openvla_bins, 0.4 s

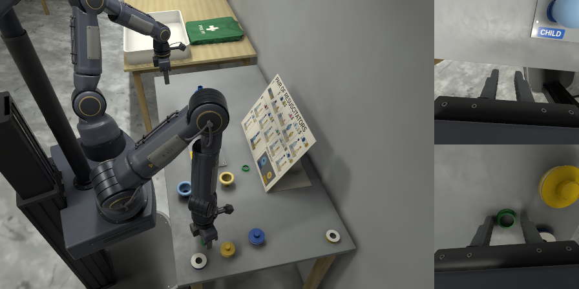R -41 331 1092, 1 70 72, 44 64 -63, 46. L -227 -294 1411, 1 70 72, 21 70 -68, 27. Base. Camera 1749, -1 -70 -72

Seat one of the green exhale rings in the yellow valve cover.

128 128 128 128 128 128 37 128 128 128 128 128 128 62 128 128 128
